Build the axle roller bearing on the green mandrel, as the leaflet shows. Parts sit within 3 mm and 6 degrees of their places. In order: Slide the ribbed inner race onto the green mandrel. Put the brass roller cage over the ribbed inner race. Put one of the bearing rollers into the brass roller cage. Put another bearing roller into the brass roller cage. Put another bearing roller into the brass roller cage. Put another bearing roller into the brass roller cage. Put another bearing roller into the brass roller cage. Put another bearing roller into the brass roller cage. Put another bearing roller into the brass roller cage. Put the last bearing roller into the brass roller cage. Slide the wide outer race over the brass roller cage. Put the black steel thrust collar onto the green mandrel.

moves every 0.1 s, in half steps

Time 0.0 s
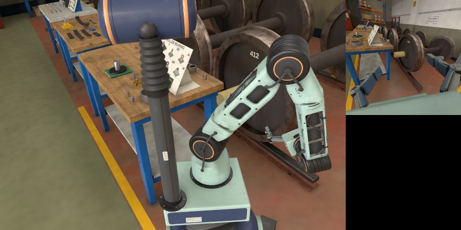C533 R598660477505517598593462502138e565565409

hold
B503500502
B511500509
B521501518
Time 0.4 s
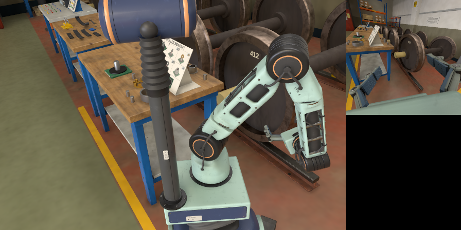C533 R597660481503517598592462504138e565565412

B532502526
B541503533
B549504540
B556504546
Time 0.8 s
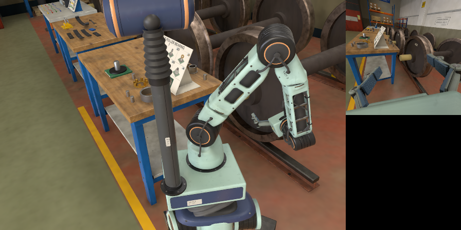C533 R591660504494517598592462512138e565565433

B561504550
B564505552
B566506555
B565506554
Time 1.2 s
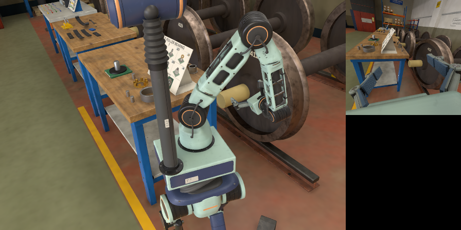C533 R571660548476518596588462529138e560565468

B563506552
B560505550
B553504544
B547503539
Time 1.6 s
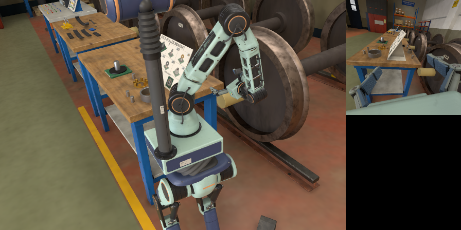C533 R550660579463518591583462541138e550565500

B539503532
B530502525
B520501517
B510500508
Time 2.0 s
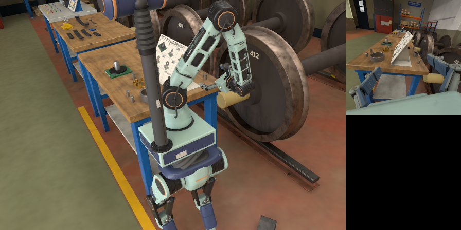C533 R539660592457518588580462547138e543565516

B506497502
B512492500
B524484500
B536477500
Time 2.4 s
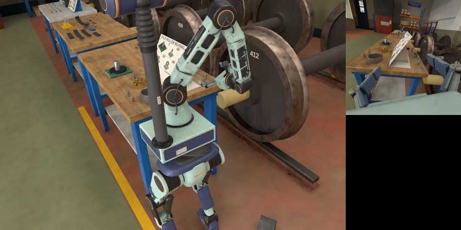C533 R539660601456517588580462547138e543565523

B544472500
B550469500
B553468500
B550469500
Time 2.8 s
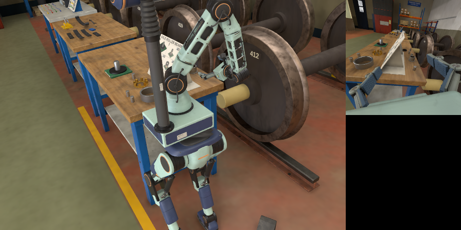C533 R541661624456518588580462547138e544565548

B548470500
B541474500
B532479500
B522486500
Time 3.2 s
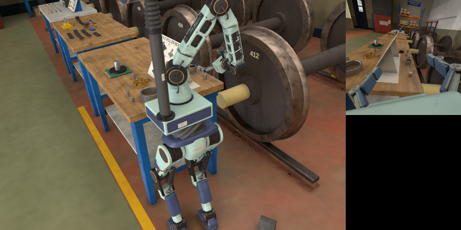C533 R542660647456518588580462547138e546565570

B511493500
hold
hold
hold
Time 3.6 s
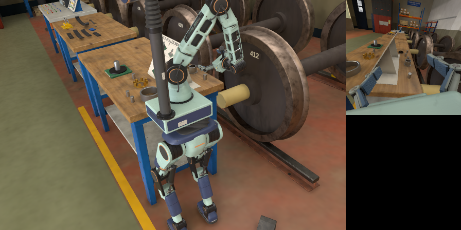C533 R542660648456517588580462547138e546565573

hold
hold
R502498519497502497460
R507494543490506493460
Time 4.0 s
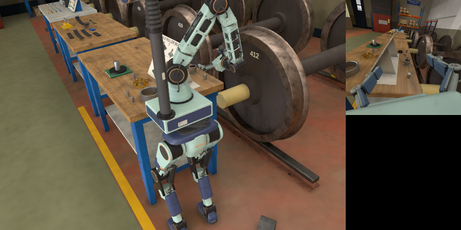C533 R543660651458520588580462547131e545565574

R511496572481510491460
R515502590473512490460
R516510603470514492500
R515520603470516496500
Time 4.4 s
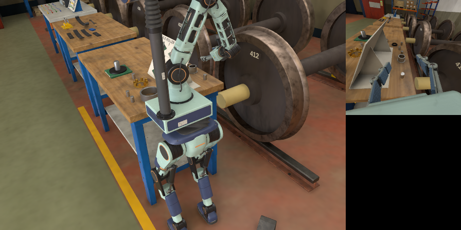C533 R545661672467539586582466547085e534559582

R497532598472514502500
R477542594475512507500
R461552588477508513500e524522548
R453558581482504513500
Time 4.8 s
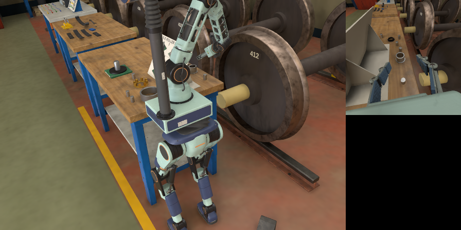C533 R539671692468552579586481547085e535561592

R458564576486500513500
R460568576489498514500
R463574572494498516500
R468572565499500516500
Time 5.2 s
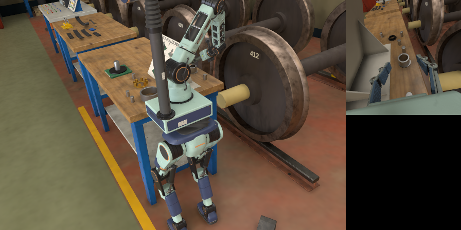C533 R530687708461554575587494550085e545573607

R475560556501500513500
R480544542502500510500
R488526526501502506500e522536519
R495514513502502504500e514522507
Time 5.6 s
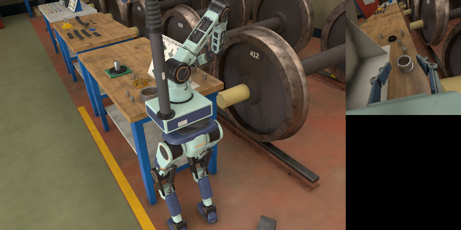C533 R527695716458550575587500549085e552585616

R500506504
hold
hold
hold
hold
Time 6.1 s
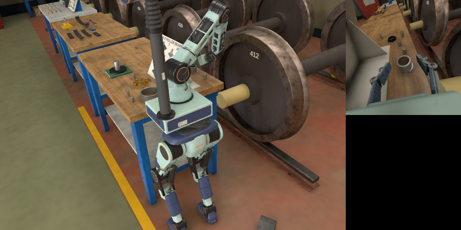C533 R527695717458550576587500549085e553586616

R494510507
R490524516
R486534522
R487538524
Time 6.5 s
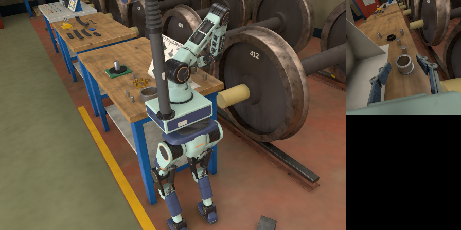C533 R524701720457550576587500549085e553590620

R486536522
R489530520
R491522513
R495512509
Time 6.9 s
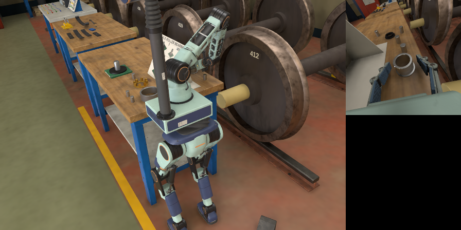C533 R522707724457550575587500549085e554596625

R499504503
hold
hold
R500500500500500500460
R498500501500500500460
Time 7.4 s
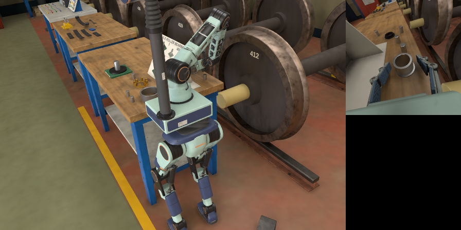C533 R522707724458550576587500549085e554597625

R498500501500500500460
R500500500500500500460
R500500500500500500460
R500500500500500500490
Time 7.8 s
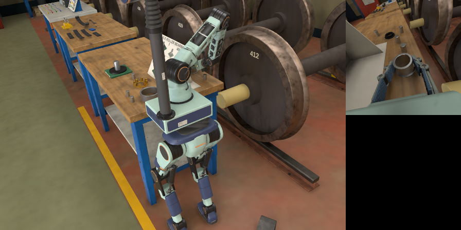C533 R522707724458550576587500549057e554597625

R500500500500500500490
R500500500500500500490
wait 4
R500482500
R500458500
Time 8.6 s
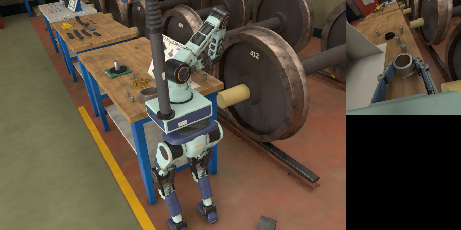C533 R522705724458550575587500549057e554596625

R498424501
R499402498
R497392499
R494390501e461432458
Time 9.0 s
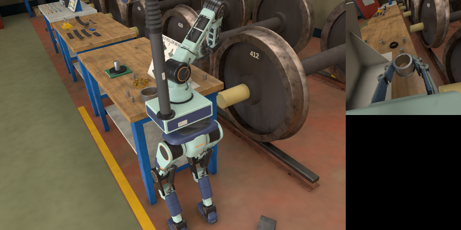C533 R522687724458550576587500549057e546581618

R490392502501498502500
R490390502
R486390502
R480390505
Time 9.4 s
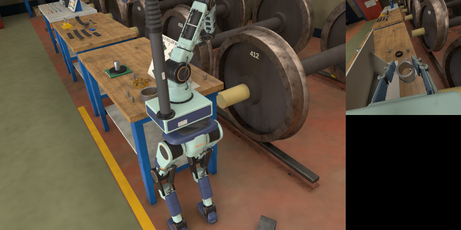C533 R519660725457550575587500549047e535568609

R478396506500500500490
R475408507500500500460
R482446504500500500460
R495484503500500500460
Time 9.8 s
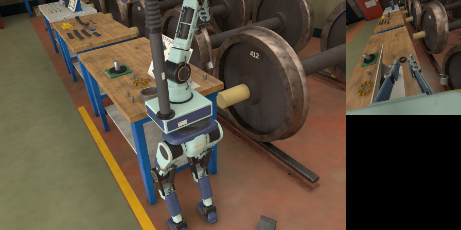C533 R514644725458550575587500549021e524560602

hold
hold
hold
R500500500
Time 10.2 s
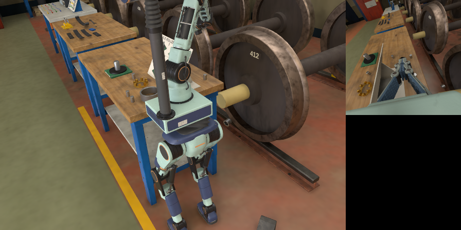C533 R514644726457550575587500549000e524560602

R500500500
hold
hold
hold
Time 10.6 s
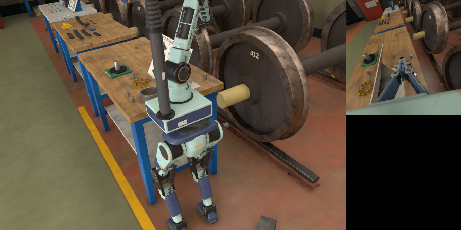C533 R514644726457550575587500549000e524560602

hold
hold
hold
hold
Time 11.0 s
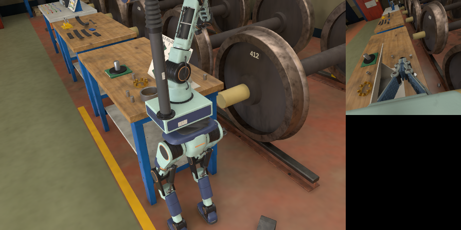C533 R514644726457550575587500549000e524560602

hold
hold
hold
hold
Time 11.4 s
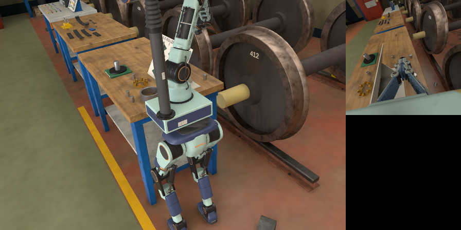C533 R514644726457550575587500549000e524560602

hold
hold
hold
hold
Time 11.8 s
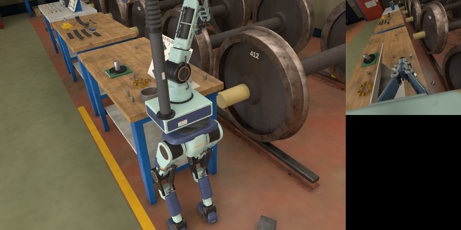C533 R514644726457550575587500549000e524560602

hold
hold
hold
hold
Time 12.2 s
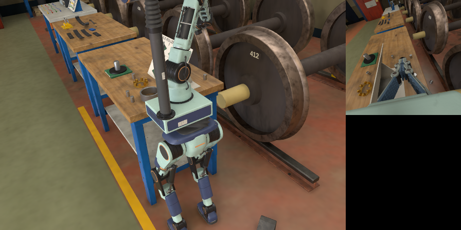C533 R514644726457550575587500549000e524560602

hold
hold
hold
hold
